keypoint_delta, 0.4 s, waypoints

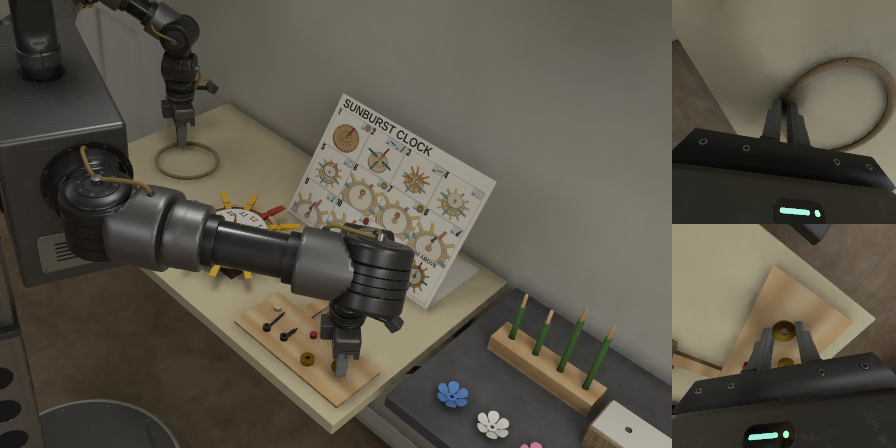R 121 1118 964, 0 100 0, 3 0 -100, 31. L -279 1123 1664, 0 100 0, 34 0 -94, 9. Base. Camera 1138, 6 63 77, 99 -10 0

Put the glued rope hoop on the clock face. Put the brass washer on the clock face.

R500500500500500491500500509 L469422422497500508504500491 B500500500
